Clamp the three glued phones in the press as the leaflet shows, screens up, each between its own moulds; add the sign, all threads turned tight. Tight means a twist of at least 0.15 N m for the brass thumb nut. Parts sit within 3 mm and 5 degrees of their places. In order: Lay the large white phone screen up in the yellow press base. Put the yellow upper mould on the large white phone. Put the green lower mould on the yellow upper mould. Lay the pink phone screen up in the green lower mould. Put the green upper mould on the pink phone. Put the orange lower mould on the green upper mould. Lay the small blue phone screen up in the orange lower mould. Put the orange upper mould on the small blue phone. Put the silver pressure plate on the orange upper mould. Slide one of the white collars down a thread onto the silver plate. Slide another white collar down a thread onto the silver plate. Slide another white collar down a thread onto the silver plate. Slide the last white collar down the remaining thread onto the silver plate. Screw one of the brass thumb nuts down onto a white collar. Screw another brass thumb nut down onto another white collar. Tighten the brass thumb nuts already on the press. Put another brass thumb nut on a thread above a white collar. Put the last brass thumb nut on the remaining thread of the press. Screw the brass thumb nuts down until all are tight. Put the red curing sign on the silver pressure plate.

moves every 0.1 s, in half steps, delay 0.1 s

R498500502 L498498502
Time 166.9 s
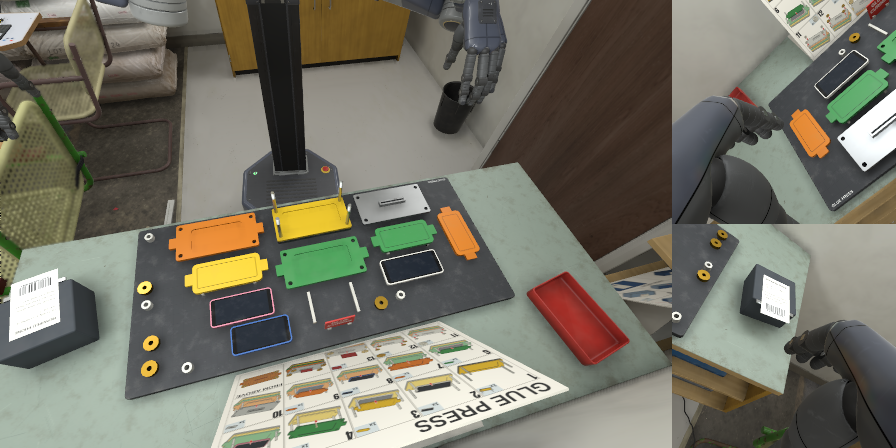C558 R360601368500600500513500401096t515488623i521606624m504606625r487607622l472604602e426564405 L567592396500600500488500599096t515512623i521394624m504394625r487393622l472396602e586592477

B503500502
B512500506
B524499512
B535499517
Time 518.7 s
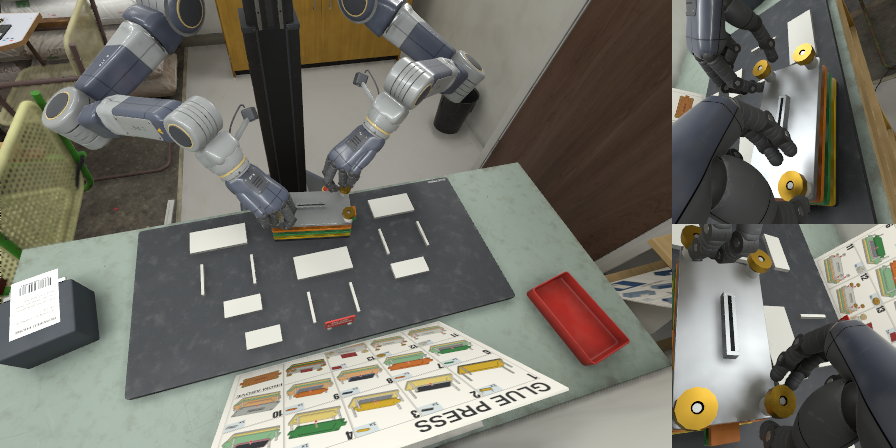C558 R475639340500600500590500456034t514522624i524570625m506571625r490541562l478540557e380609374 L511634363500600500583500556034t515478624i524428626m506428625r491460566l479461559e582610429

Rt501500500r500500502
Rr500500502
Rr500500502l501500501
Rr500500502
R500496502l500499501
R500488502
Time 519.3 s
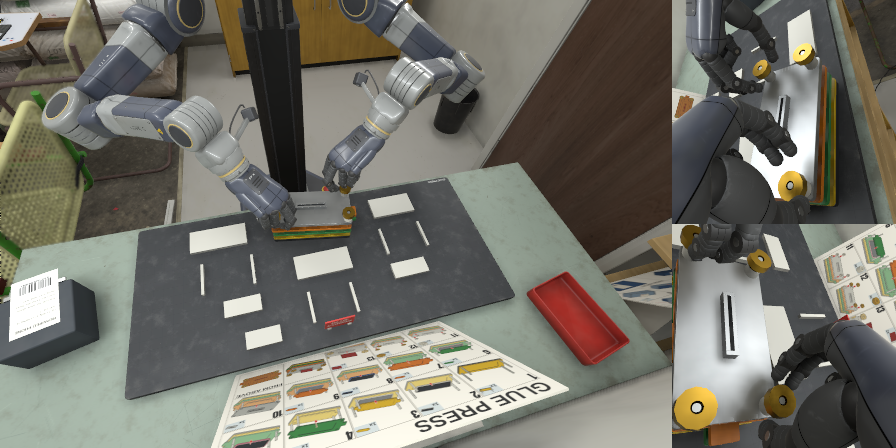C558 R475639340500600500590500456034t515522624i523571625m506572625r490540566l479540559e380609374 L511634363500600500583500556034t515478624i524428626m506428625r491460566l479461559e582610429

R500480502
R498480502
R498482502
Rl501500500
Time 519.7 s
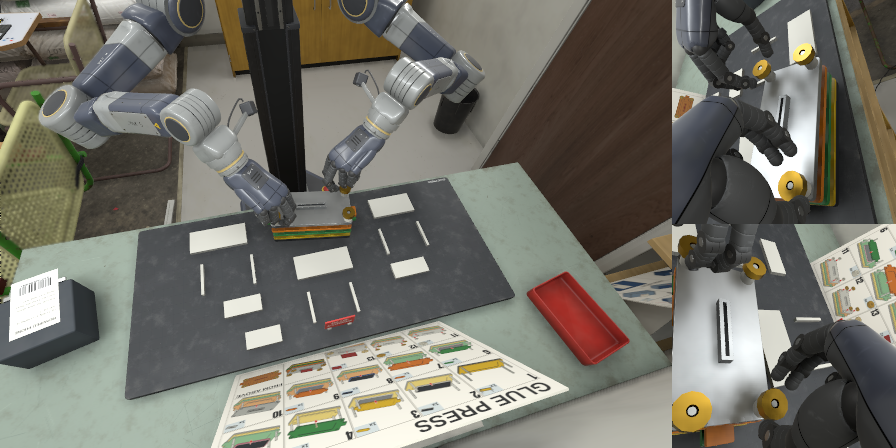C558 R475636340500600500590500456034t515522624i523571625m506572625r490540566l478539560e380607373 L511634363500600500583500556034t515478624i524428626m506428625r491460566l479461559e582610429

R500496502
hold
hold
R498514502 L503508495
R499526504 L507516491
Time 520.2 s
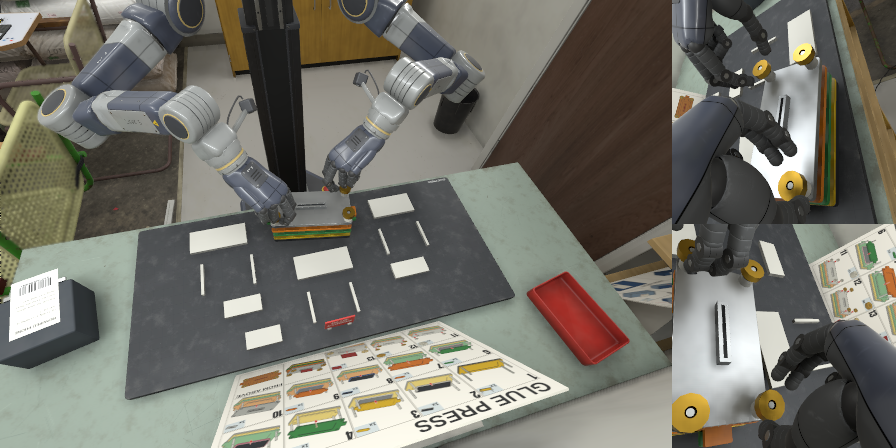C558 R475635340500600500590500456034t515522624i523571625m506572625r490540566l479539560e380606373 L511634363500600500583500556034t515478624i524428626m506428625r491460566l479461559e582610429

R498520502 L505518493
L504516497
L502510500
L500502500500500500500
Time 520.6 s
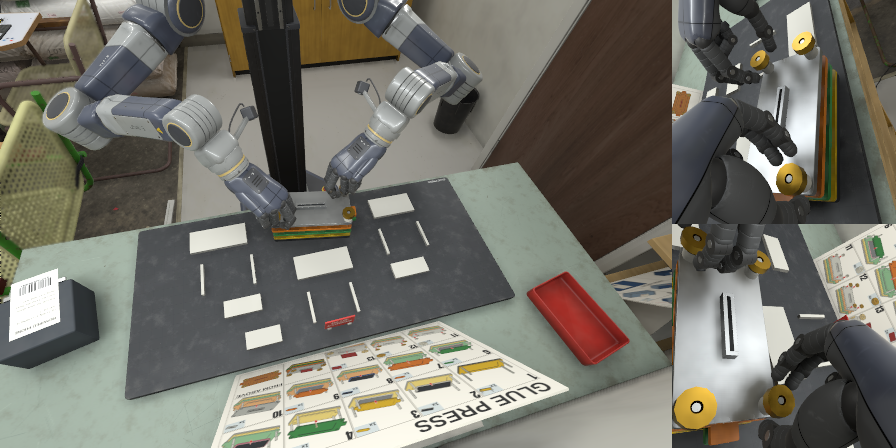C558 R475639340500600500590500456034t515522624i523571625m506572625r490540566l479539560e380609374 L513638361500600500583500556034t515478624i524428626m506428625r491460566l479461559e581612430

hold
L498498502
Rt500504500i500497500m500495500 Lt500496500i500506500m500504500
Rt500505500i500496500 Lm500505500
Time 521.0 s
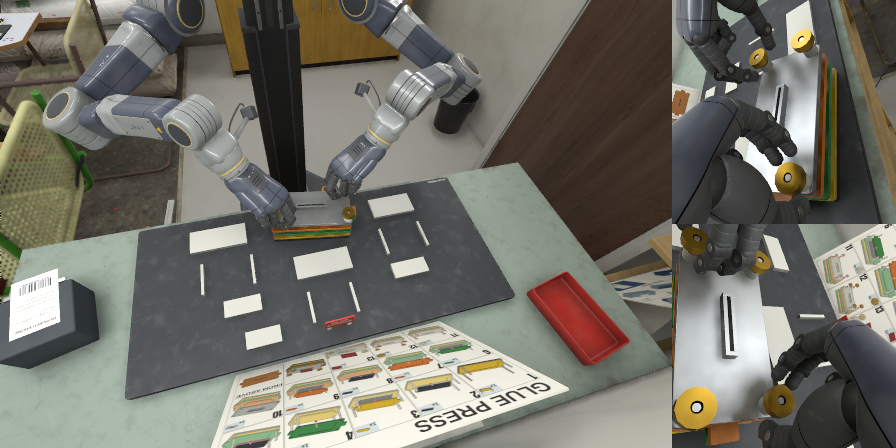C558 R475639340500600500590500456034t515522624i523571625m506571625r490540566l479539560e380609374 L512639361500600500583500556034t515478624i524428626m506429625r491460566l479461559e581612430

Rt500505500i500496500m500495500 Lt500496500i500507499m500505500
Rt500504500i500496500m500495500 Lt500496500i500507500m500505500
Rt500499500i500496500m500495500 Lt500501500i500506500m500505500
Ri500496500m500494500 Li500505500m500505500
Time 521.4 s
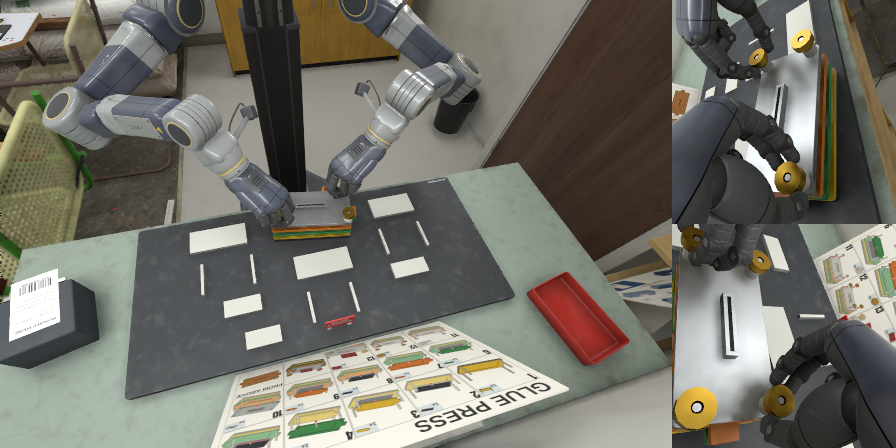C558 R475639340500600500590500456024t515526625i523566625m506565626r490540566l479539560e380609374 L513639361500600500583500556023t515474624i524437626m506435625r491460566l479461559e581612430

Ri500496500m500500499 Li500501499m500505500
Ri500496500 Lt500491498i499505498m500503498
R499500504t500502500i501500500m500497499 Lt502477494i498512496m499509495r500499498l500500498
Rt501515497i499495498m500491498r500500498l500500498 Lt503467489i497517494m499514493r500500497
Rt502522494i498491497m500487496r500500497l500500497 Lt502475492i497514495m499512495l501499497
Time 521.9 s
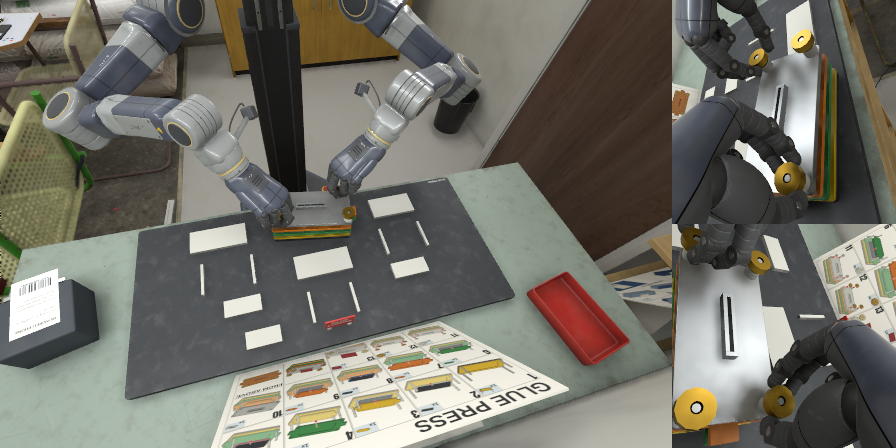C558 R475639340500600500590500456022t515526624i524563626m506563626r490540566l479539560e380609374 L512639361500600500583500556019t515473624i524440625m506438625r491460565l478461558e581612430

Rt502518494m500489495l501500497 Lt502475492i497514495r500500497
Rt502520493i499490496m499487494r500500497l501501497 Lt502474491i497515495m500513495r500500497l501499498
Rt502524492i499489496m499485494r500500497 Lt502473490i498515494m500513494l500500498
Rm499486494r500500497l500500498 Lt502472490r499500497l500500498
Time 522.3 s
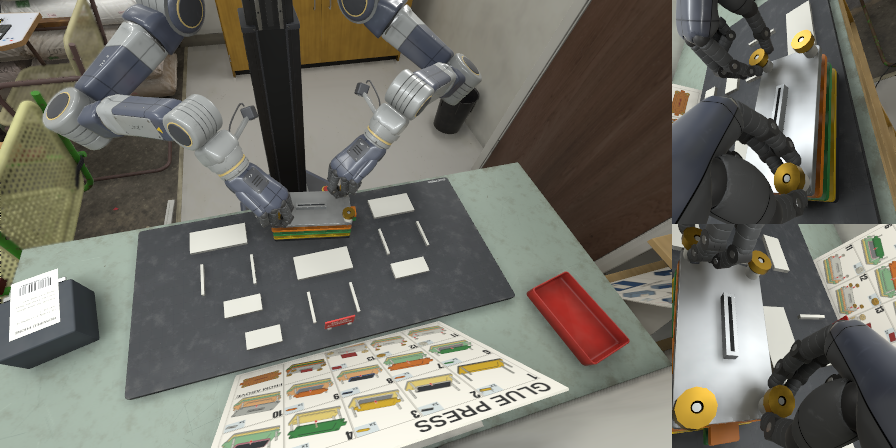C558 R475639340500600500590500456019t516528624i524561625m506562625r490540562l479539556e380609374 L512639361500600500583500556018t515472624i524440626m506439625r491460561l479459555e581612430

Rt501524492r500500497l500500498 Li497516494l500500498
Rl500500498 Lt502471489m500514493r500499497l500499498
Rr500501497l500501498 Lt503468487i496517493m500515492l500499498
R498498502500502500500 L500498502500504500500t503467486r500499498l500499498
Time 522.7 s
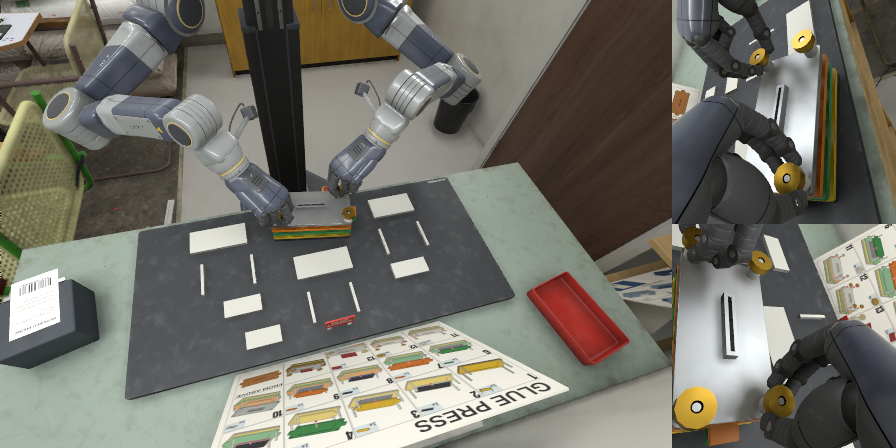C558 R475639340500600500590500456018t516528624i524561625m506562625r491540559l479540553e380609374 L512639361500600500583500556018t515472624i524440626m506439625r490459558l478459553e581612430

R498498502500520500500 L500498502500520500500i497518492m499516492r500499499
R500498500500534500500r499501499l500501499e501498496 L500498502500534500500t503466485i497519492
R500498500498524500500 L498498502500526500500r499498499
R498498500t503526491m499485493l500501499 Lt500466485
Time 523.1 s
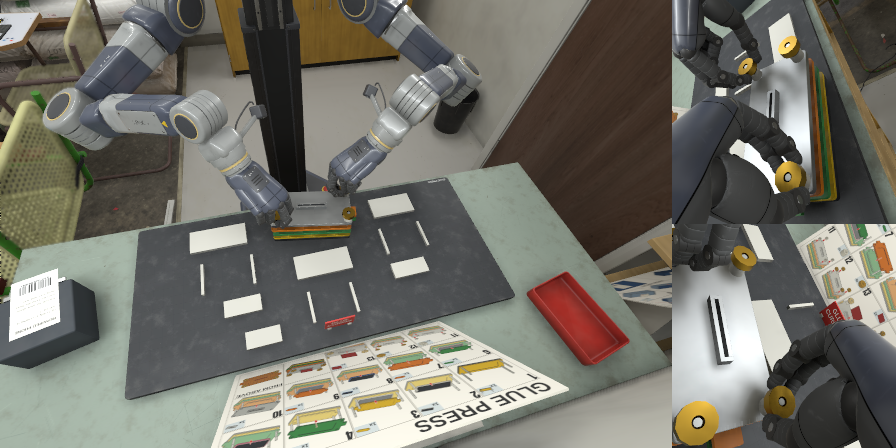C558 R475639340500600500582500443018t513528624i524560624m507562626r490542557l479541552e380609374 L513639361500600500591500542017t519472624i525440626m507439625r490458557l478458551e581612428

R498498500500502500500t505529489i497489496m499483492r500501499
Rt506532487i497488496m499481491
R498498500500504500500t506534485i497487495m498480490r500501499 L499498504500504500500t498466485
R498498500500524500500 L499498504500524500500
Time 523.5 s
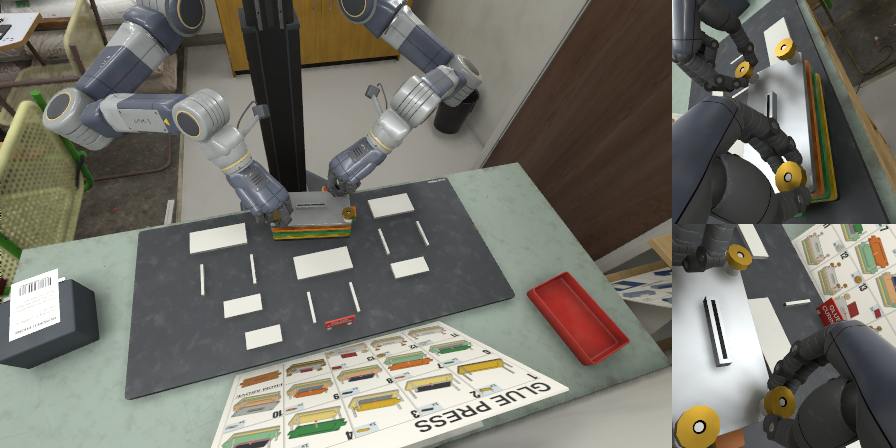C558 R475639340500600500581500441018t513528624i524560625m508562626r490542556l478542551e380609374 L513639361500600500591500541017t519472624i525440626m507439625r490457556l478458551e580612428

R498498500500540500500m499480490 L499498504500542500500
R498498498498530498500 L498498502500532500500
R500498498498512500500 Lt497466486
R500498502
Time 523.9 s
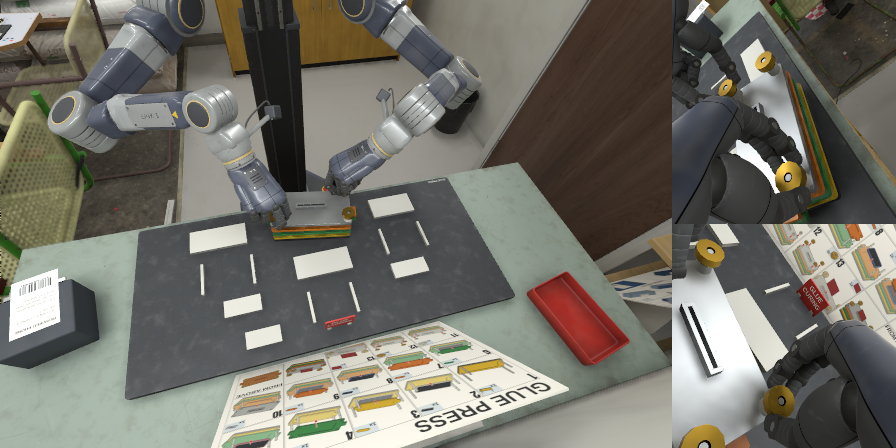C558 R475639340501600500567499426017t513529624i524561625m507561625r490543556l478542551e382610373 L512639361499600500598500521017t519472624i525440626m507440625r490457556l478458551e579611424

hold
Lt496466485m498514493
Rt508533486
L501498504
hold
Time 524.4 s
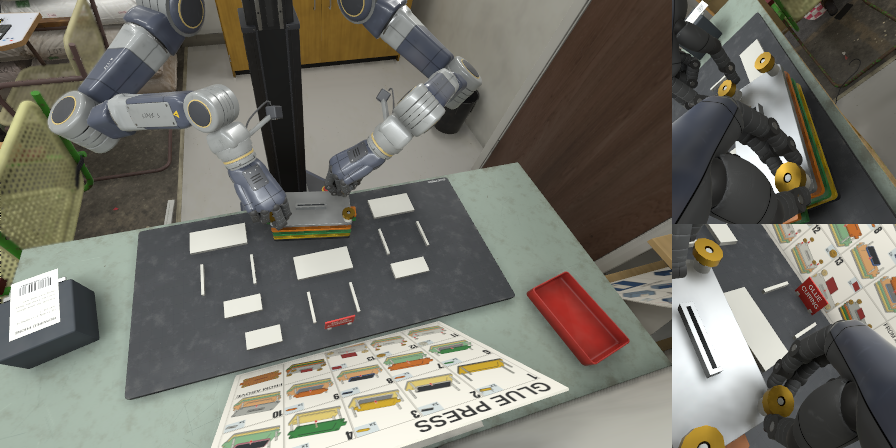C558 R475639340500600500567500426017t513529624i524561625m507561625r490543556l478542551e382610373 L512639361500600500598500521017t518472624i525440626m505440625r490457556l478458551e579611424

Lt496466485
hold
hold
R501498504500524500500 L498496502500526500500e495484480
R501498504500544500500 L498496502500544500500
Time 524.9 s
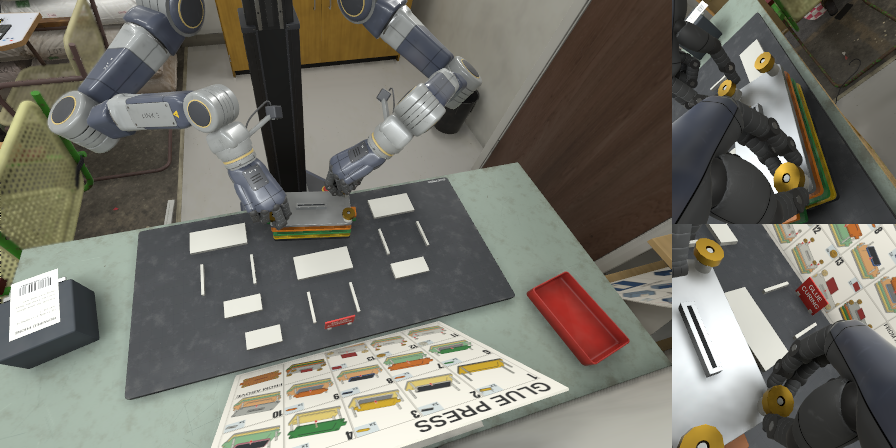C558 R475639340500600500565500424017t514529624i524561625m507561625r490543556l478542551e382610373 L513639361500600500598500519017t517471624i525440626m504439625r490457556l478458551e579611424

R500498502500532500500 L498498500498532500500t496467485m501515492
Rt512533486
hold
Lt494467485i496515493m501516493
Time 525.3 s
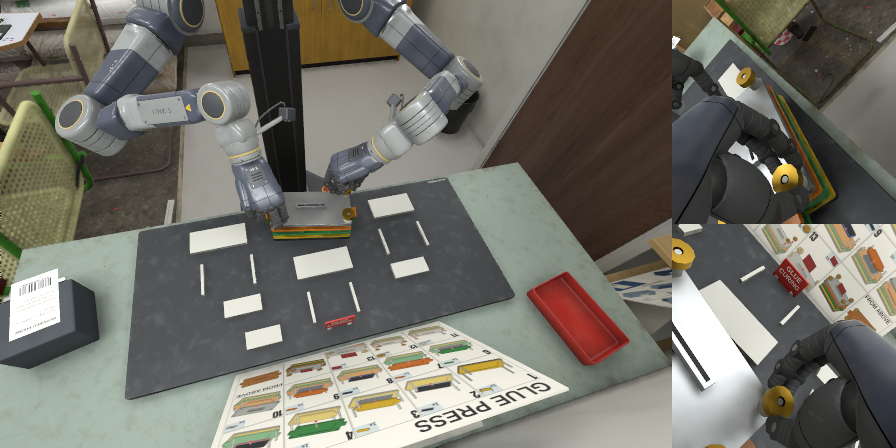C558 R475639340500600500550500413018t511529624i524561625m508561625r490543556l478542551e386610371 L513639361500600500600500500015t518471624i525443625m504439625r490457556l478458551e578609420

hold
Rt512534485i498485494m497481490
hold
hold
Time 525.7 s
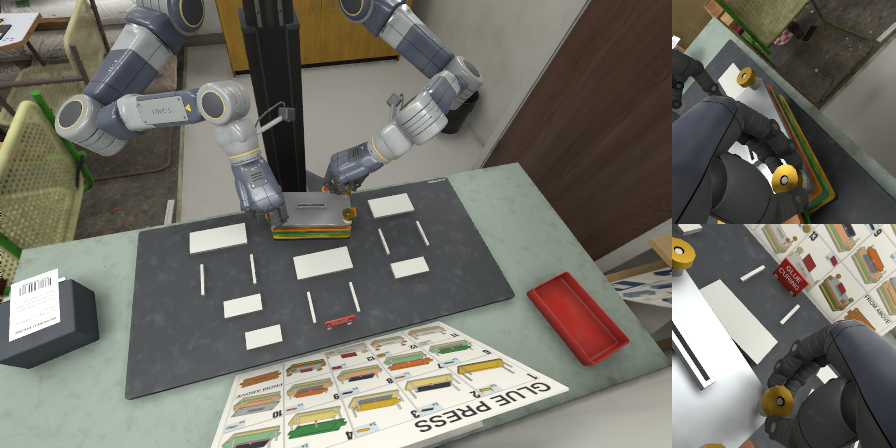C558 R474639340500600500550500413017t512528624i524561625m506560625r490543556l478542551e386610371 L513639361500600500600500501015t517472624i524444624m505439625r490457556l478458551e578609420

Rt512534485m500484492
hold
hold
Lt494466485i496514494
R505498503500500498500t508524492i497490496m499489495 Lt497477492i498509496m500511495
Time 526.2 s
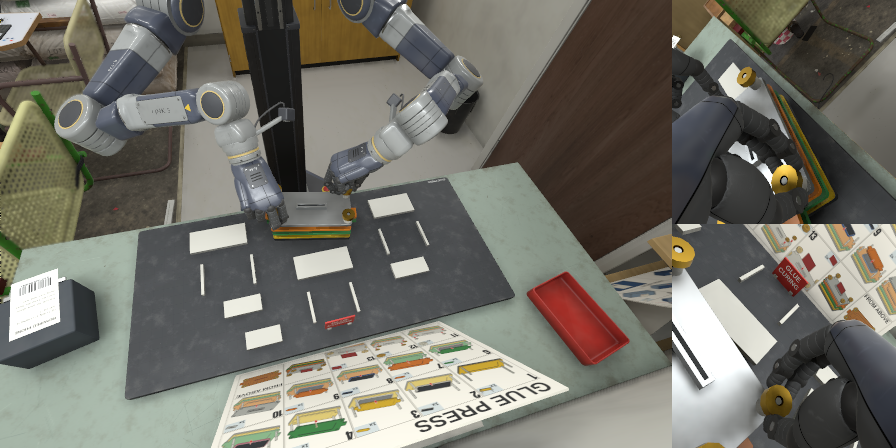C558 R474639340499600500550500413017t513528624i525561625m507559624r490543556l478542551e386610371 L513639361500600500600500501015t516472624i524444624m505439625r490457556l478458551e578609420

Rt502506499i499498499m500497499 Lt499494499i500502499m500503499
Rt500499500i500501500m500501500 Lt500501500i501499500m500499500
Rt500498500i501502500m500502500 Lt500502500i500497500m500497500
Rt501498499i501503500m500503499 Lt500502499i500496500m500496500
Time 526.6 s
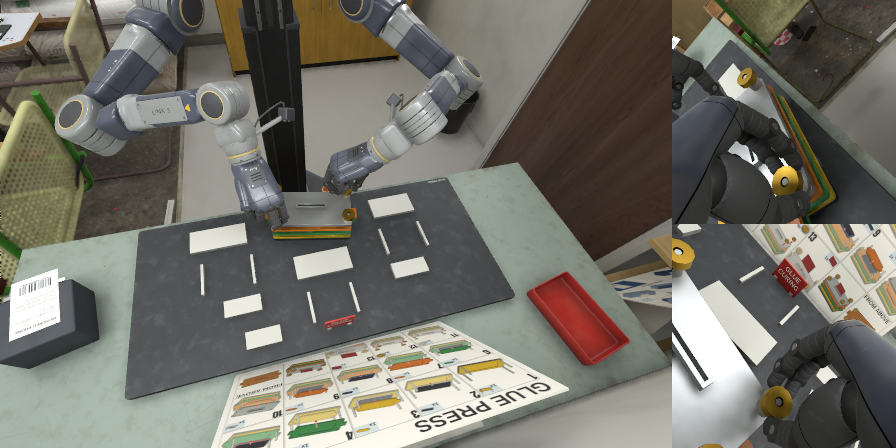C558 R475639340500600500550500413021t512526624i525562625m506561625r490543556l478542551e386610371 L513638361500600500600500500020t517475625i525443624m504438625r490457556l478458551e578608420

Rt501496500i500505500m500507500r500500501l500500501 Lt499503499i500493500m500495500r500500501l500500501
Rt502495500i499507500m500510500r500498504l500498504 Lt499505500i500489501m501493500r500502504l501502503
Rt502497501r500499503l500499503 Lt498504500r500501503l501503504
Rt502500500m500504500r500498506l501498505 Lt499500500i499494501m501497500r500502506l500501504
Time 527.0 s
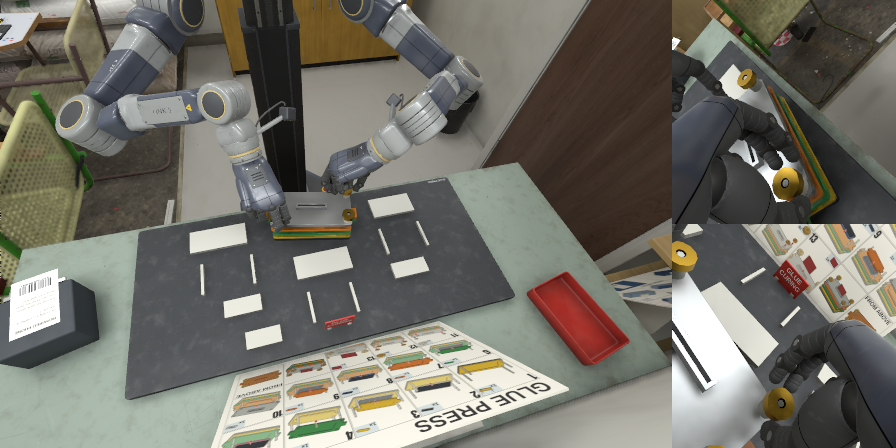C558 R475639340500600500550500413033t513521624i524569625m506570625r490541558l478540553e386610371 L512638361499600500600501500033t516480624i525433625m505431625r490459559l478459553e578608420

Rr500499505l500500503 Lt499498500m501499500l500501503
Ri500501501r500500504l500500503 L500498502r500500504
Rr500500502l500500502 Li500499500r500500502l501500502
Rr500500502 Lt500499500r500500502l501500502
Lr500500502
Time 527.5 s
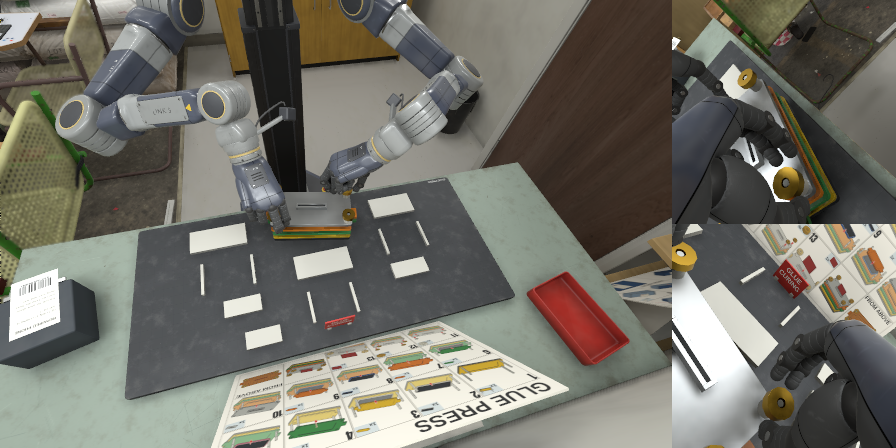C558 R475639340500600500550500413035t515522624i524571626m506572625r490540564l478540558e386610371 L513638361500600500600500500034t515479624i524429626m506429625r490460564l479461558e578608420

Rl501500501 Ll500500502
Rr500500501
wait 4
R499498504
hold
hold
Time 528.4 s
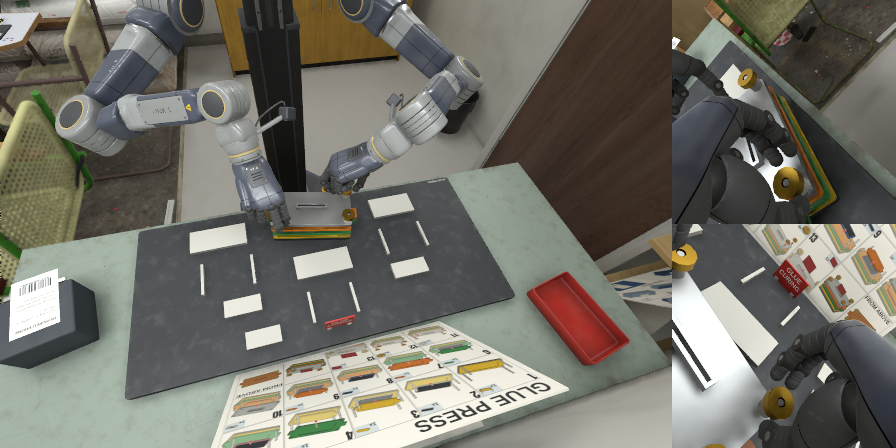C558 R475639340500600500550500413035t515522624i524571626m506572625r490540566l479540559e386610371 L513638361500600500600500500034t515478624i524429625m506429625r490460566l478461560e578608420

hold
R498498502 L502498498
R499494504500494500500 L503496494500494500500
R499496504500460502500e475484506 L503496495500460498500
R498498502500424502500e453472513 L502498500500424498500
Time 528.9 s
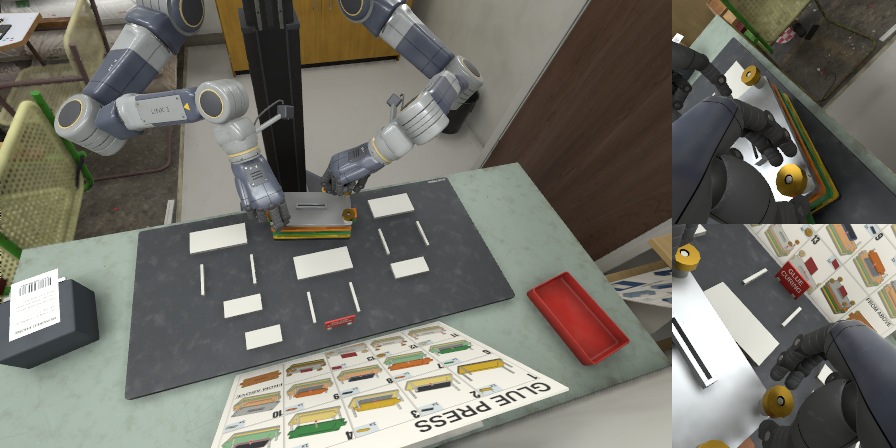C558 R475638341500600500555500417035t515522624i524571626m506572625r490540566l479540559e386610371 L513638360500600500600500506034t515478624i524429625m506429625r490460566l478461560e578608420

R498498502500410500500 L499500504500410500500
R500496502500408498500 L499498504500408502500e504532544
R500496500499422496500 L498498502498422502500e485548526
R500498498499458496500 L498498500498458502500
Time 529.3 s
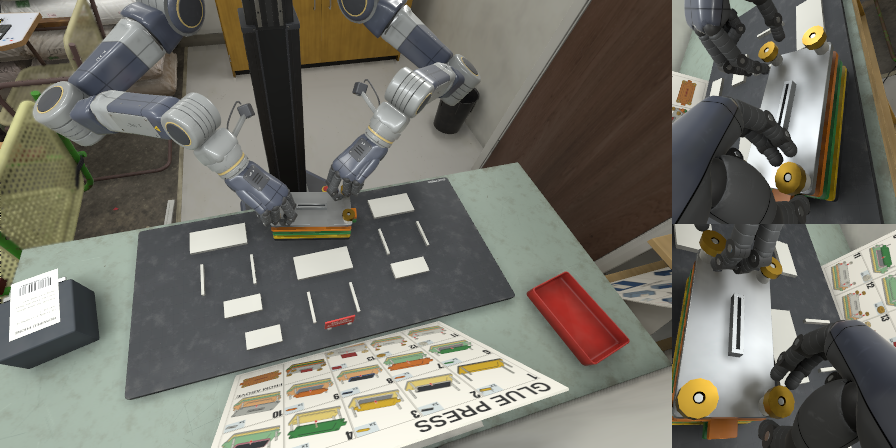C558 R475638341499600500595501468035t515522624i524571626m506572625r490540566l479540559e379605373 L513638360500600500575500566034t515478624i524429625m506429625r490460566l478461560e581613430

hold
hold
hold
Rt500504501i500494500m500496501 Lt500496500i500505500m500505500
hold
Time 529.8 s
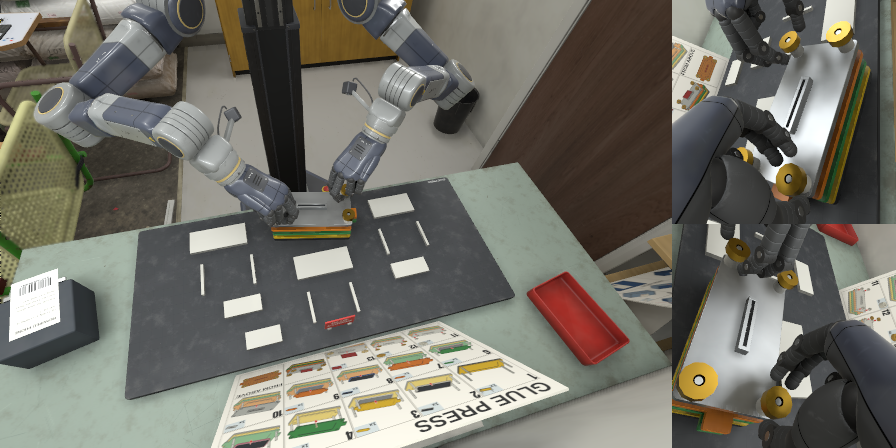C558 R475638340501600500598499479034t515522624i524571626m506572625r490540566l479540559e379606373 L513638360499600500567501574034t515478624i524429625m506429625r490460566l478461560e579617432

Rt500504500i500493499m500495500 Lt500496500i500506500m500505500
Rt500506500i500493500m500494500 Lt500499500i500506500m500505500
Rt500506500m500494500 Lt500501500i500506500m500505500
Rt500500499i499500500m500495500 Li500506500m500505500
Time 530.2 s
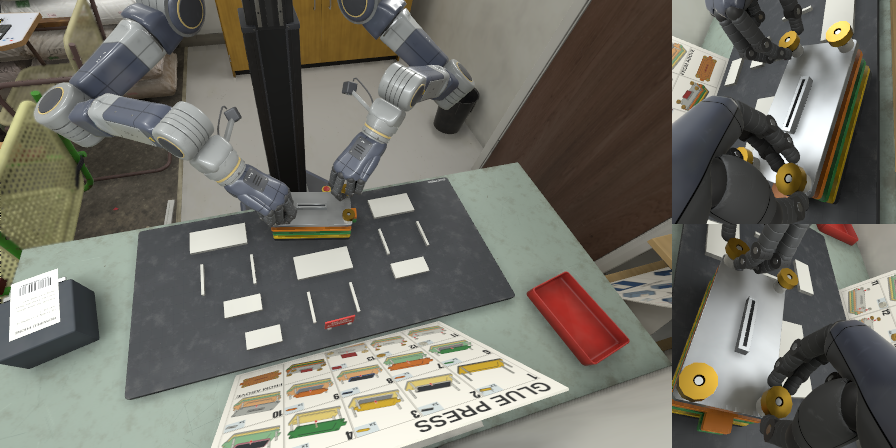C558 R475638340501600500598499479022t515527625i524563626m506565626r490540566l479540559e379606373 L513638360499600500567501574024t515475624i524437626m506436625r490460566l478461560e579617431

Rt501505499i499495499m500498499 Lt500496499i499502499m500502499
Rt502519494i498488496m499492496r500500498l500500499 Lt501481495i498508496m500507496r500500498l501500498
Rt503529490i497484494m499488494r500500497l500500497 Lt503469489i497514494m499513493r500500497
Rr500500497 Lt504465486i497518493m499516492r500500497l501500497
Rt503528490i497485494m500489495r500500497l501500498 Lr500500497
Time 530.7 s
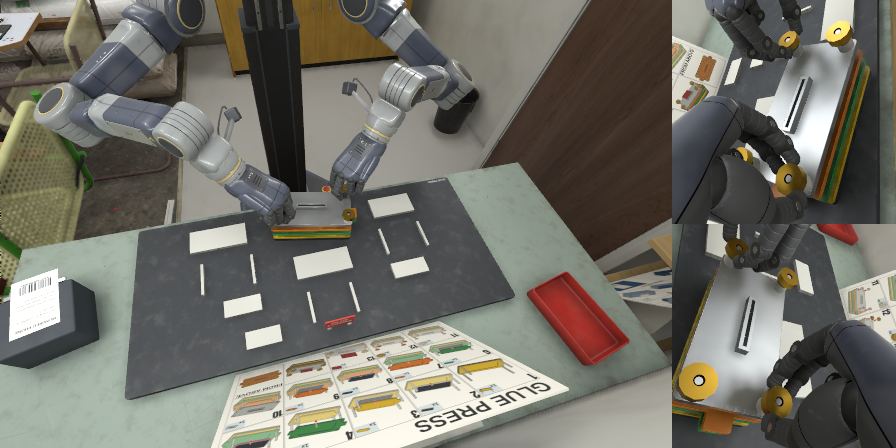C558 R475638340501600500598499479019t514528624i524562626m506562625r490540564l479540558e379606373 L513638360499600500567501574019t515473624i523439625m506438625r490460564l479461558e579617431

Rr500500497l501501498 Li498519493r500500497l501500498
Rr500500497l501501498 Lr500500497l500500498
Lr500500497l500500498
Rt504527491i498485495r500500497l500500498
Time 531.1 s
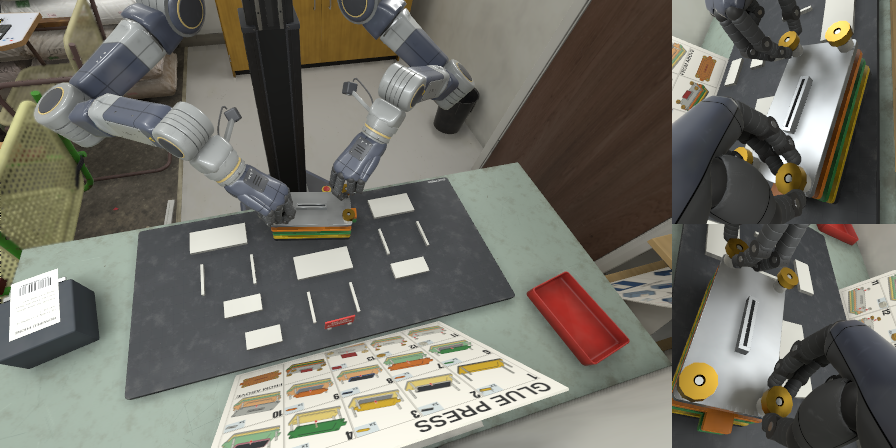C558 R475638340501600500598499479018t514528624i524562626m506562625r490540561l479540555e379606373 L513638360499600500567501574018t514472624i525439625m506439624r490460561l479461555e579617432

Lr500499497l500499498
R501498504500512502500r500501497l500500498 L500498502500512498500
R501498504500544502500 L500498502500544498500
R500498502500558500500e494492501 L500498502500558500500i495516493m500516493r500499498l500499498
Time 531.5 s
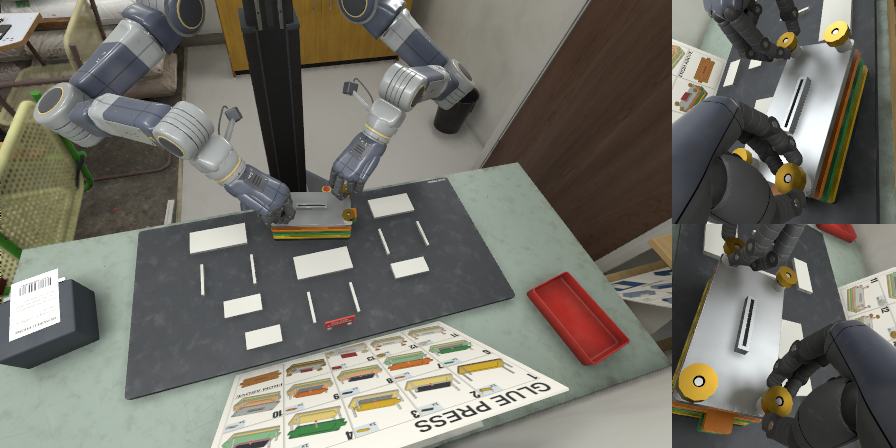C558 R475638340500600500597500475018t514529624i525562626m506562625r490540558l479541553e379605373 L513638360500600500570500571017t514472624i525440625m505439624r490459558l478460553e579617431

R500498502500536498500t507530488i497484494m499487494r499501499l500501499 L500498502500536500500
Rt510533486i496483493m499485493 L498498502500512500500
Rt512537484i496482493m499483492r500501499 Lt499468487i497519492m500514493r499498499
Rt513536484r500502499
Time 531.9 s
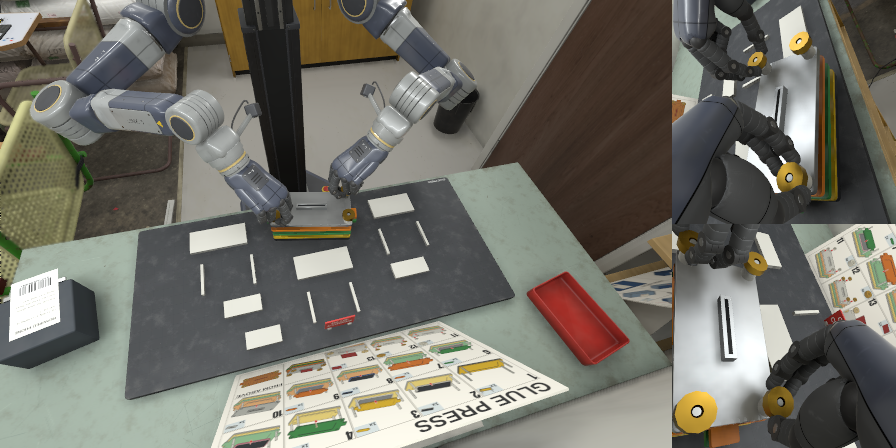C558 R475638341500600500587500450017t509529624i525560625m507563625r490542556l478541551e378605373 L513638360500600500587500550017t519471624i523439625m505440624r490458556l478459551e579615428

R498498500500512500500 L499498504500510500500
R498498502500536500500t514536484 L499498504500534500500t497468486l500499500
R500498502500546500500 L498498502500546500500
R500498502500528500500t516536484m497482492 L499498504500530500500
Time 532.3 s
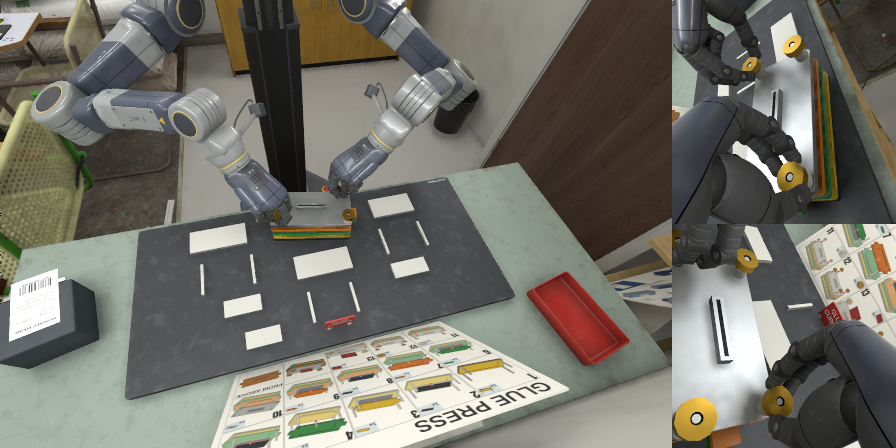C558 R475638341500600500580500440016t508530624i525560625m508563625r490543556l478542551e379605373 L513638360500600500592500540016t520471624i525439625m505440624r489457555l478458551e579614427

R498498502498510500500t519536484m497481491 L499498504
Lt495468486
Rt520536483i495482492m500484492
Ri495480491m501487493
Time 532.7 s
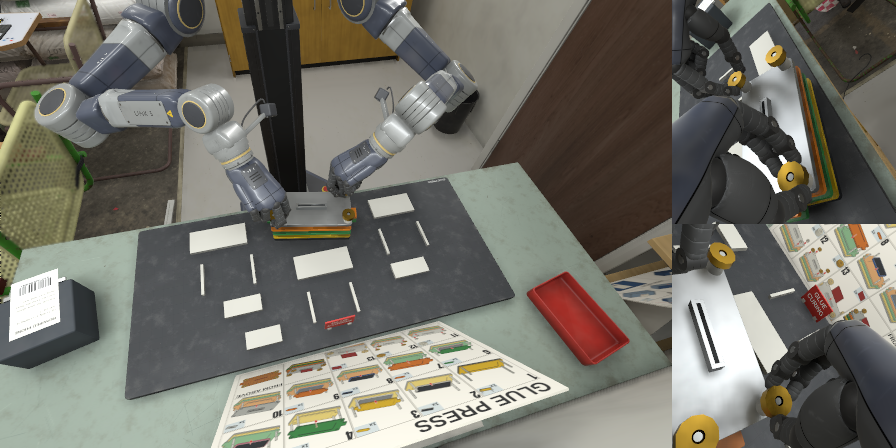C558 R474638340501600500572499430014t508530623i526560626m504560624r490543556l478542551e380606373 L513638360500600500596500528016t520471624i525439625m505441624r489457555l478458551e578614425

L499498504500514500500t493468487
L498498502500536500500
Rt518536483i492479490m500487494 L498498502500538500500
L498498502500520500500
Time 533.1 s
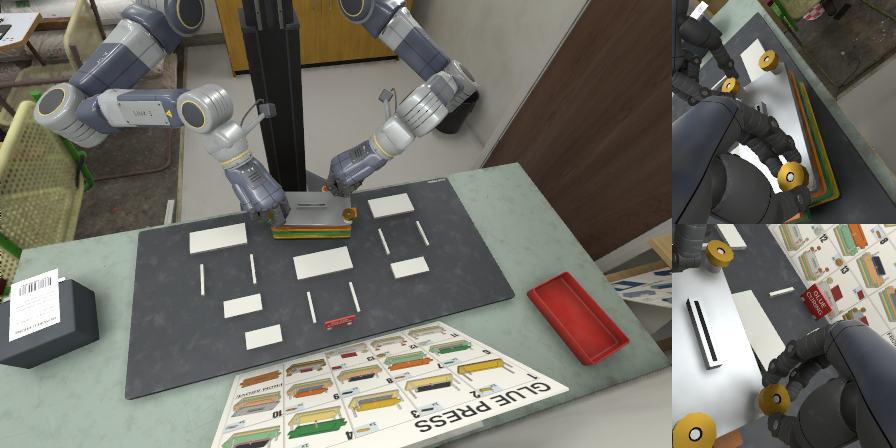C558 R474638340500600499572499430013t510531623i529560626m506559624r490543556l478542551e379606373 L513638360500600500599500516016t519472624i525439625m505441624r489457555l478458551e577613422

Rt518536483i490478490m500489495 Lt493467486i496518493m500511495
Ri488477489
L498498502498502500500
hold
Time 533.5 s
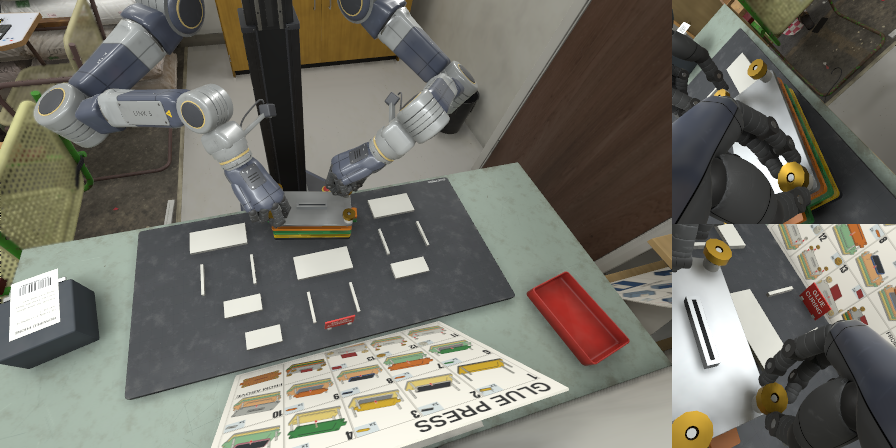C558 R474638340500600499571499430013t512531624i531559625m506557623r490543556l478542551e379606373 L513638360500600501600500508016t518472624i524439625m505441624r489457555l478458551e576612420

Rt518537482m499491496
L496498503t493467485
hold
R505498503 L496498503500520500500
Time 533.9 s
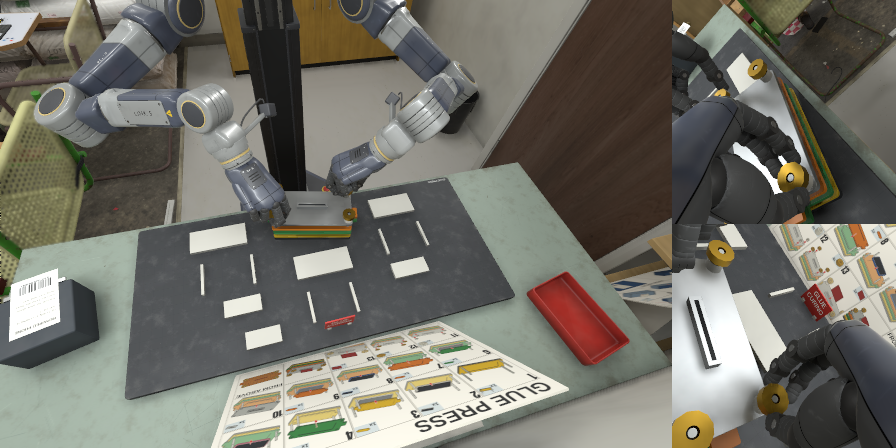C558 R474638340500600499572500431014t512530624i528561626m505557623r490543556l478542551e380606373 L514638360500600500600500507017t518472624i524439625m505441624r489457555l478458551e576612421

Ri492474487m501492496 L496498503500550500500
L496498501500550500500t493467485e482476460
Ri493474488 L496498501500526500500
Ri496474488m500494497
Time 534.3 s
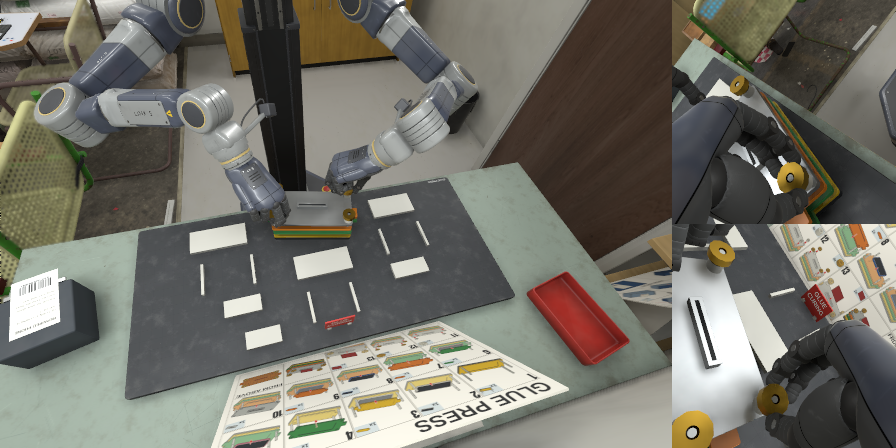C558 R474638340500600499572500431014t513530624i524563626m506556623r490543556l478542551e380606373 L514638360500600500598500483017t516472624i524439625m505441624r489457555l478458551e574609415

Rt515537482i498475489m500498499
Rt514537482m500499500
hold
L494498503500522502500
L494498503500548502500
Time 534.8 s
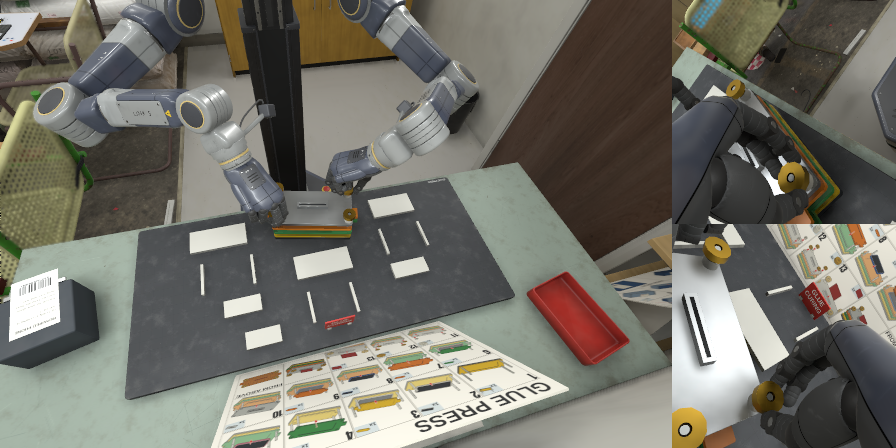C558 R473638340500600499572500430013t516530624i522563626m506553622r490543556l478542551e379605373 L514638360501600500598500480017t516473624i524439625m505442624r489457555l478458551e574608415

L494498503498544500500
Rt512537482m499500500 Lt502467486i496523491m501509496
Rt511535484i498476490m499494496 Lt514482493i497517493m500511495
Rt510533484i498474489 L510498499500500500500t513485495m499514494
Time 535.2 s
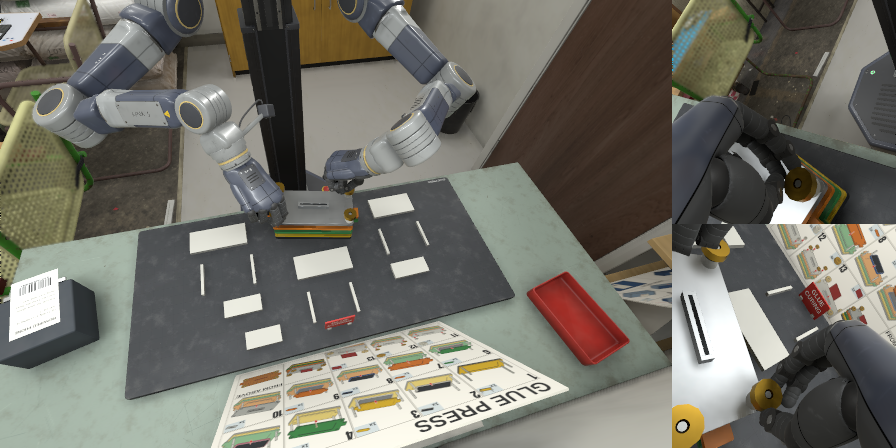C558 R473638340500600499572499430011t518532624i522564626m506552622r490543556l478542551e379605373 L512638360500600500590500456000t504452616i522446623m506444623r489457555l478458551e570606409

Li499514494m498516492
Rt507529486i501480492m500497500 Lt509486494m499517491
R514498512502498500500t498523489i499487495 Lt509485493i498509497m502518491
Ri498486495m500498500 L506500503
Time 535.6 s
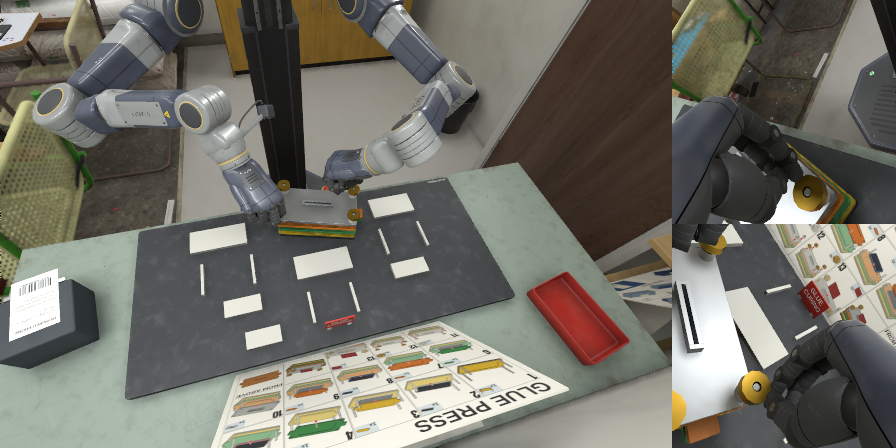C558 R473638339500600499571499430000t521544620i522553623m505546618r490543556l478542551e379605373 L512638360499600500590501455000t513448617i523455621m502446624r489457555l478458551e570606409

R509498509t495489506i502505502m501510507r500498505l500499504 Lt504488493i497510496m502511495
Rt498491506m501506506r500497510l501497508 Lt501516508i502492503m504494503r501502505l501502504
Rm501504505 Lt501513507i503492504m503499503r501503511l501503509
R501502508t499495502i500496499m501504502 Lt499513506i503493504
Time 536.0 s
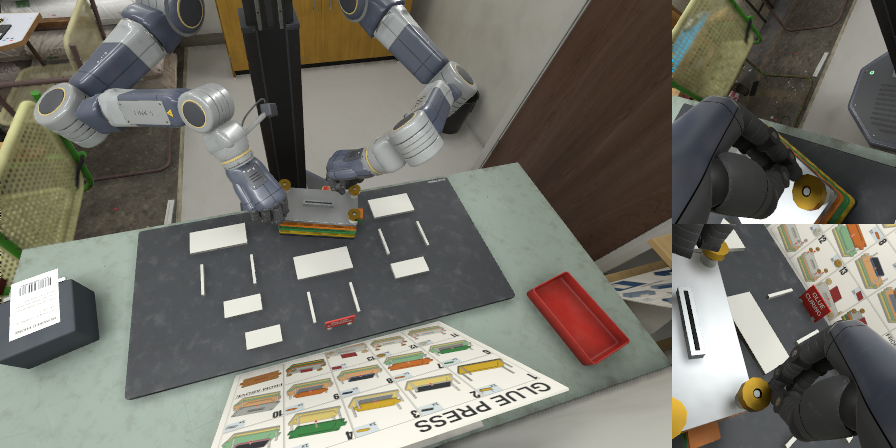C558 R475638340500600499571499430000t517550621i523558626m506548622r490541561l478540555e380605372 L513638360499600500590500456000t514446617i522452623m505450624r490457557l478458552e570606409

R499498508t500508496i498487496m500497498r500500499l500501499 L500494502t498516504i502496503m501498501
R499496508t502520489i497481493m499492495r500500497l500500497 Lt498511503i502499501m500499500r500500499l501500500
Rt503524486i496480491m499490494l501500497 Lt497510502i502498500m500499500r500500497l501500497
R501498506r500500497l501501497 Lt497510503
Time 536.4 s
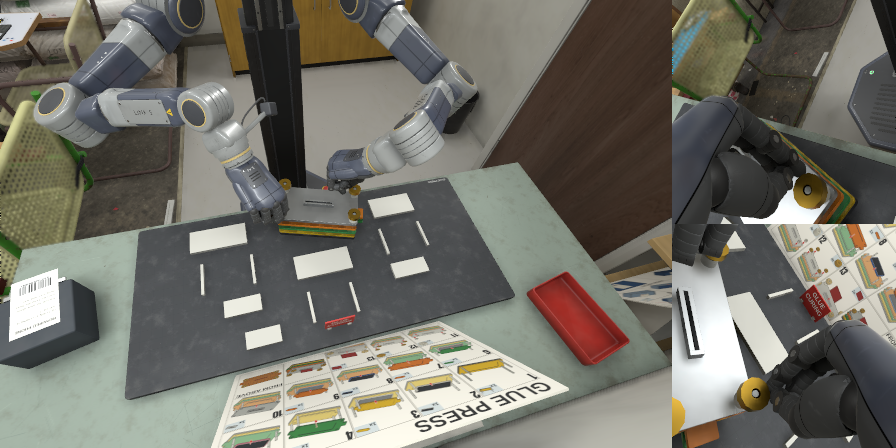C558 R474637340500600500571500430000t517551620i524556626m505546621r490540564l479539557e380605372 L513637360500600500590500456000t516448618i525450625m505450624r490460566l479461559e570606409

R501498504500500500500t503518489r500500497l501501498 Lt496510502r500500497l500500498
Rm500496498l500500498 Li501496501m500498501l500499498
Rr500501497l500500498 Lr499499498
Rl500500498 Lt496510503i502496502
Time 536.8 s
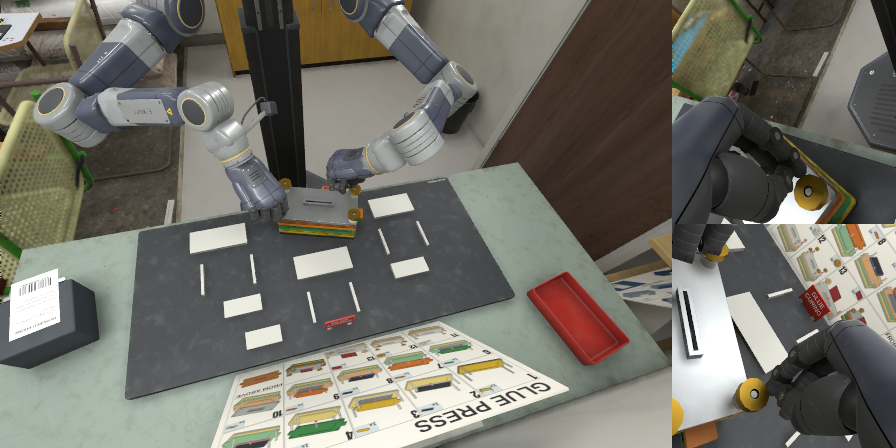C558 R474637340500600500571500430000t515556619i524555625m505541618r490540560l479540554e380605372 L513637360500600500590500456000t516449617i525451625m505451624r491460562l479460556e570606409

Rr500501497l500501498 Li501499501
R498490502t503514491i497485493m500499499r500500499l500500499 L500490502t495509503i501499500m499494502
R498476502t501495499i499498498m500512503r500500502l500500503 L500476502t495515503i501493502m500487503r500500502l500500502
R501468510500494500500t499474504i501512501m500525506r500499507l500499504 L500472502500494500500t496521502i500486502m500483502r500501503l501502503
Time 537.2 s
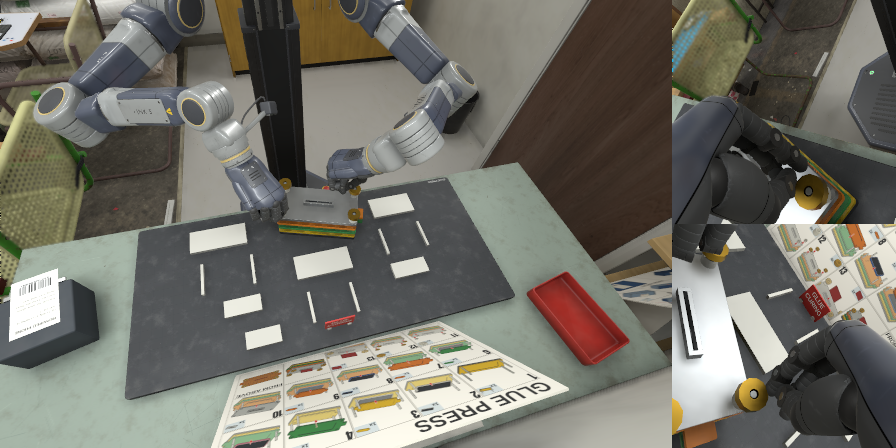C558 R474636340500600500571500430000t515556618i524555625m505541618r490541557l479540552e380605372 L513636360500600500590500456000t515456619i527447626m505450625r490459561l479460555e570605409

R505472520500484500500t499470505i501516501m500529507r500499505l500499506 L500482500500484500500t500519501i499482501m501483500r500502503l500501504
R507480533500474500500t497469506i501514502 L501492496500476500500t501512501i498488499r500500502
R509488547500468500500i500507500m501510501r500500502l501500503 L503494492500468500500t502505502r500500502
R509496553500466500500t500493501 L503494490500464500500i498499499
